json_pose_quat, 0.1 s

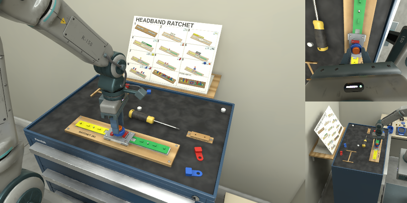R 406 -32 61, 1 0 -100, -98 -21 -1, 31. Base. Camera -39 -368 538, 74 35 -57, 43 -90 0
{"arm": {"position": [0.406, -0.032, 0.061], "rotation": [0.002, -0.779, 0.627, -0.002], "gripper": 0.031}, "base": [0.000, 0.000, 0.000]}

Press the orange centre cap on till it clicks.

{"arm": {"position": [0.406, -0.031, 0.071]}}
